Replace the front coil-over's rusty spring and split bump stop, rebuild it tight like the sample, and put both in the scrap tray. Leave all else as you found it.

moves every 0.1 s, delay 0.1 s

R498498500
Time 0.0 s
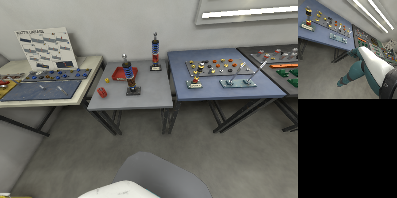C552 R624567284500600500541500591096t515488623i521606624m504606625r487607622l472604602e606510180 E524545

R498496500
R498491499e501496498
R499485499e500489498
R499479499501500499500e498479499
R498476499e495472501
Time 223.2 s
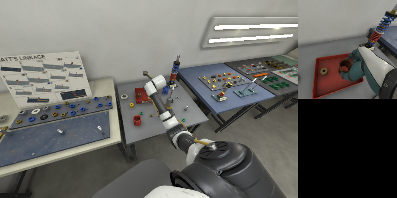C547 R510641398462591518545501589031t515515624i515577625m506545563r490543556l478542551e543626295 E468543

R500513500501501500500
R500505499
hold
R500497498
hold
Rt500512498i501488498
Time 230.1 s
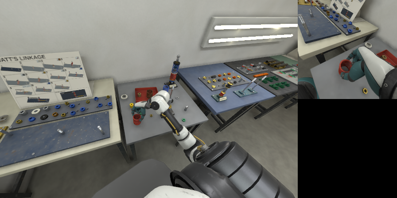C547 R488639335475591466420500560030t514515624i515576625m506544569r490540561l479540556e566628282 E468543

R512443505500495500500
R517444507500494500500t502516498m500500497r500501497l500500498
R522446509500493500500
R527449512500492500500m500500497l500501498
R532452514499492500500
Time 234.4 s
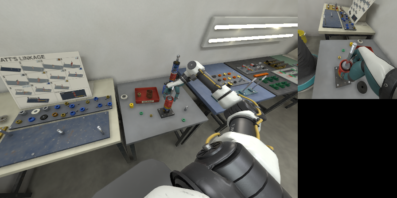C547 R541625359491591459403500523030t514515624i515576625m506545563r490543556l478542551e598583301 E468543

hold
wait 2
R500499499t501511498i501488498
R500499499500501500500t500504500i500496500
Rt500499500i500501500
R500497499t500497500i500503500
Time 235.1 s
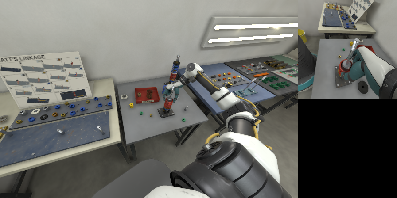C547 R541626359490591459403500523031t514515624i515577626m506545563r490543556l478542551e598584301 E468543

R501492502t500495500i500505500
R501483506t500484499i500517499m500499505r500500503l501498502
R499472513t501485500i500517500m500498507r500499504l501497503
R495464520t501489500i500512500m500498508r500498507l500499504
R485467528m500500506r500499504l500499503
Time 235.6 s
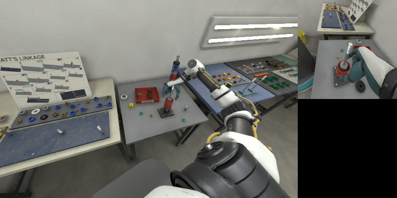C547 R541619364490591459403500524054t514500624i515594625m506543568r490542559l479539553e592586306 E468543

R474474534m500501505r500500504l500500502
R463488534r500500502l500500502
R457499533t500501500r500500502
R454507530r500500502l501500502
R452510527r500500502l501500502
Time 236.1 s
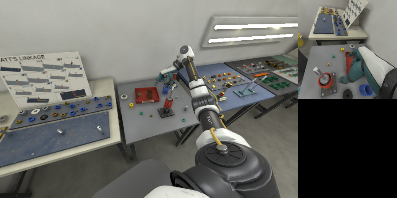C547 R526611380490590458403500524056t515498624i515596626m506544574r490541564l478540557e559591322 E468543

R451511524501501500500
R450511522501503500500r500499501l500500502
R448511519501508499500
R447512515501513499500
R450512510501516499500
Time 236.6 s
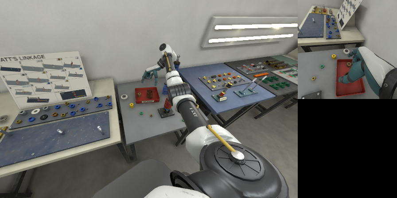C547 R501617392487590459405500530056t515499624i515596626m506544574r490540566l479539560e534582328 E468543

R453511507501518500500
R455511504501519500500
R457511502501519500500
R458513500501519500500
R460517500501519500500
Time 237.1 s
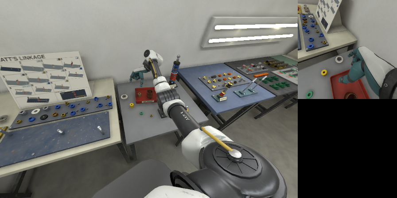C547 R478623396476590465418501558056t515499624i515596626m506544574r490540566l479539560e525593322 E468543

R462527500501519500500
R467535500501518500500
R475542499500515500500
R484543498500512500500
R492535499501507500500
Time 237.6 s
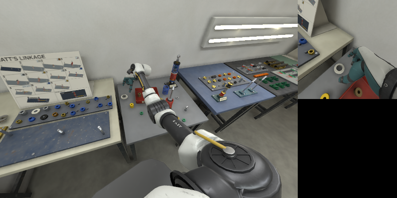C547 R462640397467590473439501579056t515499624i515596626m506544574r490540566l479539560e516603314 E468543

R497524498
R499510499
R499504498
hold
hold
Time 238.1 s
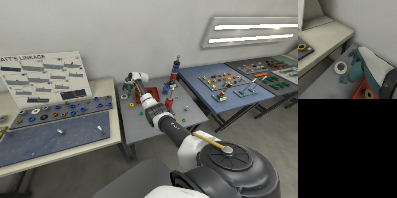C547 R460649397466591476442500581056t515499624i515595626m506544574r490540566l479539560e515604313 E468543

hold
R498503497t500505500i500496500
R496509496
R494515494
R492517493t500504500i500497500
R493516494t500504500i500497500
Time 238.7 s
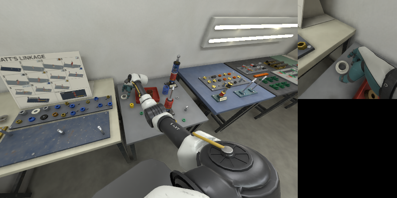C547 R458654396466591475442500581049t515503624i515591626m506544574r490540566l479539560e514604312 E468543

R495512495t500504500i500497500
R498505497t500504500i500497500
Rt500504500i500497500
R500498498t500504500i500497500
Rt500504500i500497500
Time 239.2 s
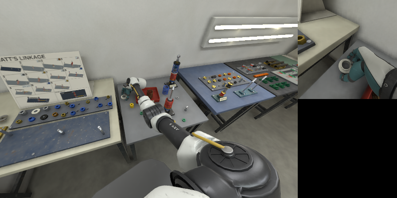C547 R456659394466591476442500581040t515510624i515586626m506544574r490540566l479539560e513604312 E468543

Rt500504500i500496500
hold
Rt500503500i500496500
Rt500503500i500496500
Ri500496500
Rt500502500i500498500
Rt501506499i501494499m500500498r500500498l500500498
Rt501511499i501489499m500500497r500500497l501500497
hold
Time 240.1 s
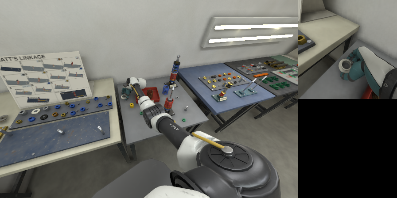C547 R456659394466591476442500581033t515514624i515581625m506544573r490540565l478539559e513604312 E468543

R500493498t500513499i500488499m500500497r500500497l501501497
R500485498m500500497r500500497
R503472498500499500500i501488499m500500497l500500498
R508459496500497500500m500500497r500500497l500500498
R517451492500495500500
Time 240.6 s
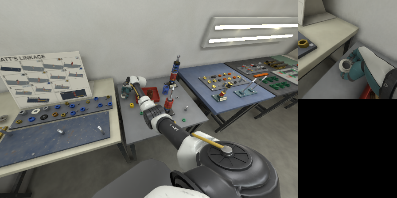C547 R457652394466591475441500581032t515515625i515580625m506544568r490540561l479540555e515606311 E468543

R528453487500494500500m500500497r500501497l500501498
R537457484500492500500
R542461482499490500500m500500497r500501498l500501498
R544463481499489500500
R544464481499488500500m500501498r499501498l500501498
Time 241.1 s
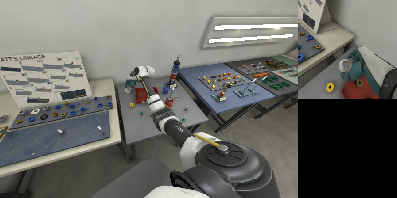C547 R473631388469591471432500573032t515515625i515580626m506544564r490541558l478541552e531610312 E468543

R544464481500488500500
R544463481500487500500
R544463480499487500500t501512498r500502499
R544463481499487500500
R545463481499487500500
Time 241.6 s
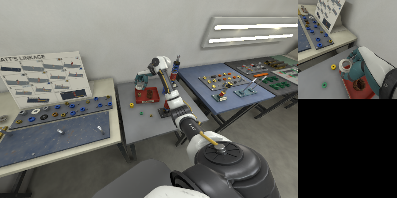C547 R495613378476591466418500557032t515515624i515580626m506545563r490542556l478542551e554605315 E468543

R544463481499487500500
R544463481499488501500
R544463481499488501500
R544463481499488501500
R544463481500489500500
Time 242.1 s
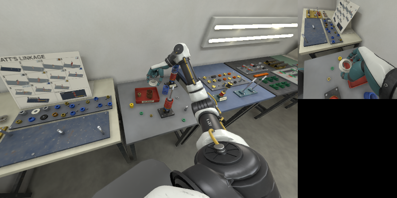C547 R517596369484591461408500539032t515515624i515580626m506545563r490543555l478542551e576590316 E468543

R545464481500490500500
R546467480499491500500
R540482482499493500500
R530505486499495500500
R516525492500497500500
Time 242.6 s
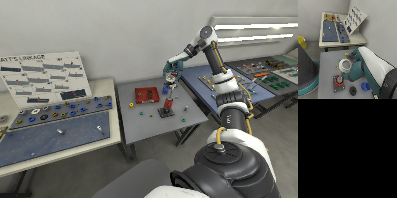C547 R539584361490591459403500524032t515515624i515580626m506545563r490543555l478542551e594574309 E468543

R507534496
R501537498
R500538499500500500500
R499538499
R499537499
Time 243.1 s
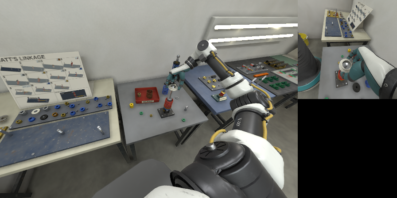C547 R542602359491591459403500522032t515515624i515580626m506545563r490543555l478542551e600574304 E468543

R499534498
R500527498500500500500
R500517499
hold
hold
